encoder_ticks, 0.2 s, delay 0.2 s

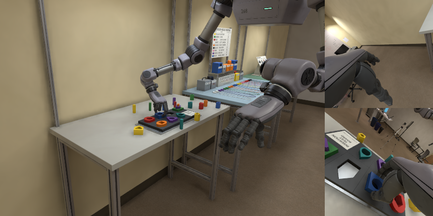R joints 9 25 60 56 -93 -128, 322 -401 896, 1 0 -100, -36 93 -1, 42, tips 14 17 124, 23 74 125, 5 74 125, -12 43 56, -28 40 51. L joints -3 20 105 22 -58 -7, 493 357 1074, 12 3 -99, -98 18 -11, 96, tips 15 12 123, 26 -105 124, 5 -106 125, -16 -106 122, -40 -102 103. Torso joints 726. Base. Camera 942 713 1340, -47 -83 -31, -87 49 2
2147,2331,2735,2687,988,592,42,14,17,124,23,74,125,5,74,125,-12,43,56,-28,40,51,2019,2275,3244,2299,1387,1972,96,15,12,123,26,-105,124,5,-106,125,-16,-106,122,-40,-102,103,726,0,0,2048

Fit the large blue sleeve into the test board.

2157,2325,2710,2679,996,578,27,17,35,121,22,66,124,5,64,123,-12,42,57,-28,40,51,2019,2275,3244,2299,1387,1972,96,15,12,123,26,-105,124,5,-106,125,-16,-106,122,-40,-102,103,726,0,0,2048
